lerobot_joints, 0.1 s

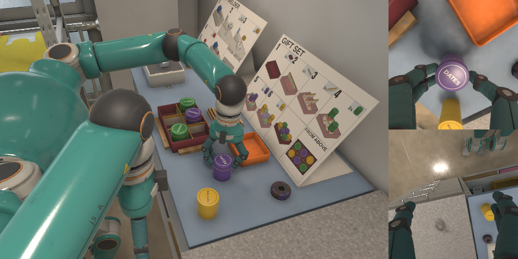R joints 119 108 -56 135 129 -104 -28, 292 -294 1071, 0 0 -100, 0 100 0, 126, tips 0 -75 146, 12 74 147, -12 74 147. L joints 116 35 -74 86 -85 92 47, 500 -23 921, 0 0 -100, 87 -50 0, 47, tips 0 32 145, 12 -32 146, -12 -32 147. Torso joints 405. Base. Camera 338 -568 1517, 11 75 -65, 99 -14 0
{"right_j1.pos": 119.3, "right_j2.pos": 107.7, "right_j3.pos": -56.0, "right_j4.pos": 135.0, "right_j5.pos": 129.3, "right_j6.pos": -103.6, "right_j7.pos": -28.1, "right_grip.pos": 100, "right_thumb_x.pos": 0.0, "right_thumb_y.pos": -74.9, "right_thumb_z.pos": 145.6, "right_index_x.pos": 11.5, "right_index_y.pos": 73.7, "right_index_z.pos": 146.7, "right_middle_x.pos": -11.5, "right_middle_y.pos": 73.6, "right_middle_z.pos": 146.7, "left_j1.pos": 115.7, "left_j2.pos": 34.6, "left_j3.pos": -73.9, "left_j4.pos": 85.7, "left_j5.pos": -84.6, "left_j6.pos": 92.0, "left_j7.pos": 46.6, "left_grip.pos": 37, "left_thumb_x.pos": 0.0, "left_thumb_y.pos": 32.0, "left_thumb_z.pos": 145.3, "left_index_x.pos": 11.5, "left_index_y.pos": -32.1, "left_index_z.pos": 146.4, "left_middle_x.pos": -11.5, "left_middle_y.pos": -32.4, "left_middle_z.pos": 146.6, "t1.pos": 405.4, "forward.pos": 0.0, "left.pos": 0.0, "turn_left.pos": 0.0}

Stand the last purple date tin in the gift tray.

{"right_j1.pos": 119.3, "right_j2.pos": 107.7, "right_j3.pos": -56.0, "right_j4.pos": 135.0, "right_j5.pos": 129.3, "right_j6.pos": -103.6, "right_j7.pos": -28.1, "right_grip.pos": 100, "right_thumb_x.pos": 0.0, "right_thumb_y.pos": -74.9, "right_thumb_z.pos": 145.6, "right_index_x.pos": 11.5, "right_index_y.pos": 73.6, "right_index_z.pos": 146.8, "right_middle_x.pos": -11.5, "right_middle_y.pos": 73.6, "right_middle_z.pos": 146.8, "left_j1.pos": 115.9, "left_j2.pos": 34.7, "left_j3.pos": -73.8, "left_j4.pos": 85.6, "left_j5.pos": -84.4, "left_j6.pos": 92.2, "left_j7.pos": 46.6, "left_grip.pos": 25, "left_thumb_x.pos": 0.0, "left_thumb_y.pos": 8.0, "left_thumb_z.pos": 137.3, "left_index_x.pos": 11.5, "left_index_y.pos": -13.1, "left_index_z.pos": 141.5, "left_middle_x.pos": -11.5, "left_middle_y.pos": -13.5, "left_middle_z.pos": 141.6, "t1.pos": 405.4, "forward.pos": 0.0, "left.pos": -0.2, "turn_left.pos": 0.0}
